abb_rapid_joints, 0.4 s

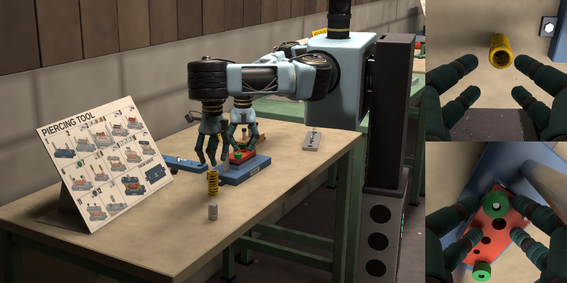R joints 78 40 -94 121 -104 85 58, 365 -96 82, 0 0 -100, -92 -40 0, 30, tips 18 -23 131, 19 23 132, -19 22 131, -19 -22 131. L joints 99 52 -109 127 -92 77 -25, 366 158 119, -1 0 -100, -16 -99 0, 33, tips 19 25 131, 19 -25 131, -19 -25 131, -19 25 131. Torso joints 740. Base. Camera -237 1608 665, 37 -88 -30, -92 -38 -1
T_ROB_R: MoveAbsJ [78.0,40.1,-94.3,120.9,-104.3,84.6,58.2], vmax, fine, tool0;
T_ROB_R: g_MoveTo 29.8;
T_ROB_R: Set_thumb [18.2,-23.1,131.1];
T_ROB_R: Set_index [18.6,22.9,131.5];
T_ROB_R: Set_middle [-18.6,22.4,131.0];
T_ROB_R: Set_ring [-18.6,-22.1,130.7];
T_ROB_L: MoveAbsJ [98.9,52.0,-108.9,127.2,-92.5,77.3,-24.7], vmax, fine, tool0;
T_ROB_L: g_MoveTo 33.3;
T_ROB_L: Set_thumb [18.5,24.7,130.7];
T_ROB_L: Set_index [18.6,-24.8,130.7];
T_ROB_L: Set_middle [-18.6,-24.6,130.9];
T_ROB_L: Set_ring [-18.6,24.6,130.9];
Set_torso [740.4];
Set_base [0.0,0.0,0.0];

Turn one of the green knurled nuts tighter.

T_ROB_R: MoveAbsJ [78.0,40.2,-94.4,121.1,-104.3,84.5,56.9], vmax, fine, tool0;
T_ROB_R: g_MoveTo 23.3;
T_ROB_R: Set_thumb [18.2,-17.2,131.1];
T_ROB_R: Set_index [18.6,16.8,131.0];
T_ROB_R: Set_middle [-18.6,16.7,131.0];
T_ROB_R: Set_ring [-18.6,-16.7,130.7];
T_ROB_L: g_MoveTo 33.6;
T_ROB_L: Set_thumb [18.5,24.8,130.7];
T_ROB_L: Set_index [18.6,-24.9,130.7];
T_ROB_L: Set_middle [-18.6,-24.2,131.0];
T_ROB_L: Set_ring [-18.6,24.8,130.9];
Set_base [0.1,0.1,0.0];
